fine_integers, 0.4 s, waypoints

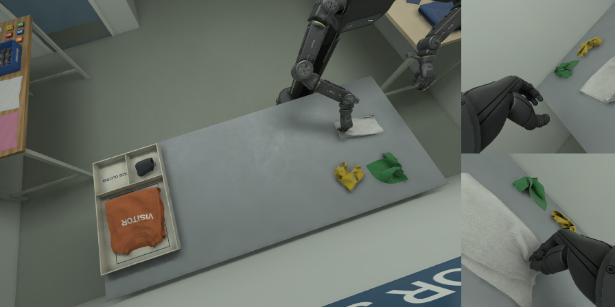R 552 -157 24, 2 0 -100, 100 -4 2, 0, tips 12 33 105, 19 41 105, 3 42 106, -11 38 102, -23 40 92. L 498 202 203, 30 -8 -95, -93 22 -31, 26, tips 13 -20 104, 18 -59 105, 3 -59 105, -10 -59 102, -23 -61 92. Base. Camera 945 -894 1187, -35 3 -93, 28 96 -7
55213,-15733,2421,22542,21647,181,0,1174,3279,10503,1917,4058,10506,300,4221,10565,-1070,3836,10169,-2328,4009,9213,49759,20182,20265,-18196,22960,-3705,2635,1284,-2004,10414,1767,-5886,10547,331,-5912,10478,-1039,-5925,10180,-2327,-6063,9167,0,0,0

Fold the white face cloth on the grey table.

54579,-15754,2314,22543,21643,180,22,1569,5800,9355,1572,2757,9900,386,3508,10176,-1068,3870,10167,-2316,4045,9211,49765,20202,20253,-18196,22958,-3708,2671,1314,-1995,10423,1799,-5900,10525,333,-5917,10474,-1036,-5930,10177,-2349,-6082,9205,-2,2,0
